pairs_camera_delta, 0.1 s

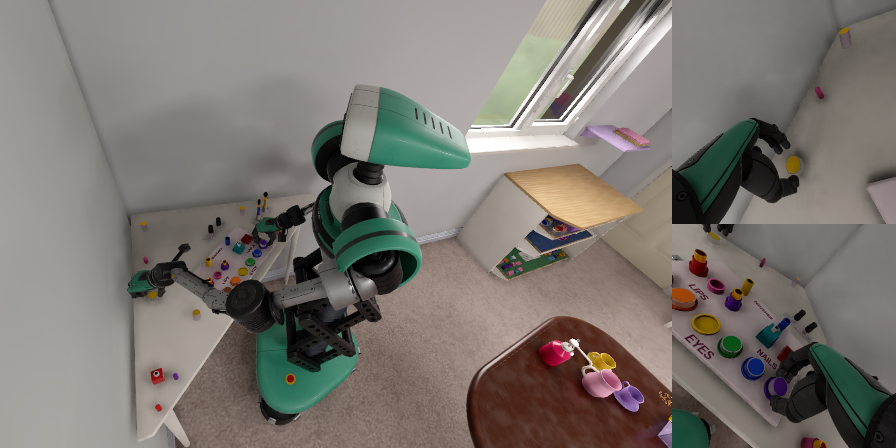R -296 73 1240, -25 64 73, -95 -31 -5, 26, tips 15 25 124, 24 66 125, 6 65 126, -10 40 64, -21 39 57. L -605 222 995, -23 68 70, 96 29 4, 41, tips 15 -19 124, 24 -74 125, 6 -75 125, -10 -40 66, -21 -39 60. Base. Camera 1019, 23 -68 -70

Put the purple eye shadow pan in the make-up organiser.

R: position x=-1 y=+4 z=+4 rotation rx=-0.1 ry=+0.0 rz=+0.0 grip=-3 thumb thumb_x=+0 thumb_y=+3 thumb_z=-1 index index_x=-1 index_y=-1 index_z=+0 middle middle_x=+0 middle_y=-2 middle_z=-1 ring ring_x=+0 ring_y=+0 ring_z=+0 little little_x=+1 little_y=+0 little_z=+0 | L: position x=+0 y=+0 z=+0 thumb thumb_x=+0 thumb_y=+0 thumb_z=+0 middle middle_x=+0 middle_y=-1 middle_z=+0 ring ring_x=+0 ring_y=+0 ring_z=-1 little little_x=+0 little_y=+0 little_z=+0 | base forward=+0 left=+0 turn_left=+0.0
